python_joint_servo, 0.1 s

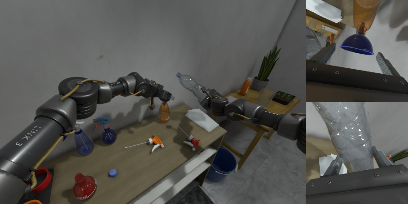R joints 84 30 -101 71 -6 -36 -131, 849 -244 213, 96 5 -29, 26 -57 78, 77. L joints 94 5 -110 50 -26 -4 -67, 831 3 214, 71 -41 -57, 50 87 0, 110. Torso joints 674. Camera 133 6 630, 83 8 -56, 10 -100 0
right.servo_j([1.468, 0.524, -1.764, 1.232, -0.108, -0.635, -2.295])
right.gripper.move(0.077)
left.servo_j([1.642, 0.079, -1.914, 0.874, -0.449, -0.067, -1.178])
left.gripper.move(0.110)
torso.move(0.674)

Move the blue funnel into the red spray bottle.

right.servo_j([1.472, 0.529, -1.768, 1.249, -0.097, -0.650, -2.303])
right.gripper.move(0.071)
left.servo_j([1.624, 0.048, -1.920, 0.804, -0.435, -0.040, -1.193])
